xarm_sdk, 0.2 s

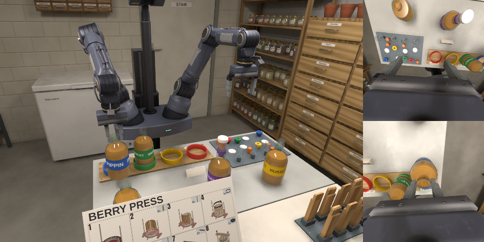R 443 -248 989, 0 0 -100, 3 -100 0, 37. L 484 300 1139, 0 0 -100, 0 -100 0, 110. Base. Camera 1269 -271 1447, -84 32 -43, 34 94 2
right.set_servo_cartesian([443.2, -248.2, 988.7, 179.9, -0.1, 1.7])
right.set_gripper_position(287)
left.set_servo_cartesian([483.9, 300.2, 1138.8, 180.0, 0.1, 0.0])
left.set_gripper_position(850)
base.move(0.0, 0.0, 0.0)

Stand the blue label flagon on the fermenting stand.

right.set_servo_cartesian([418.2, -251.6, 992.0, 179.9, 0.0, -7.3])
right.set_gripper_position(1)
left.set_servo_cartesian([483.4, 300.4, 1138.8, 179.9, 0.1, 0.0])
